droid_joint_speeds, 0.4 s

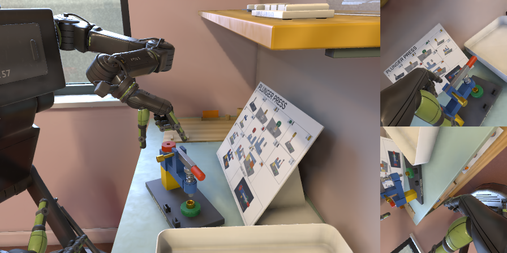R joints 21 32 -12 68 -80 97 -125, 417 -189 101, -41 90 17, 33 32 -89, 96, tips 15 -12 123, 21 106 124, 4 106 125, -13 107 122, -28 104 102. L joints 75 23 -87 111 32 -108 107, 495 77 193, 16 4 -99, -87 -46 -16, 63, tips 15 6 124, 15 -100 125, 6 -44 74, -10 -40 66, -22 -39 60. Torso joints 460. Base. Camera 888 -500 504, -44 82 -37, 88 47 -3

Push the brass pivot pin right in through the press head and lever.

[0.00, 0.00, 0.00, 0.00, 0.00, 0.00, 0.00, 0.00, 0.000, 0.000, 0.000, 0.000, 0.000, 0.000, 0.000, 0.000, 0.000, 0.000, 0.000, 0.000, 0.000, 0.000, 0.000, -0.22, 0.10, 0.20, 0.03, -0.09, 0.04, 0.54, 0.34, 0.000, 0.000, 0.000, 0.000, 0.000, 0.000, 0.000, 0.000, 0.000, 0.000, 0.000, 0.000, 0.000, 0.000, 0.000, -0.001, 0.000, 0.000, 0.000]
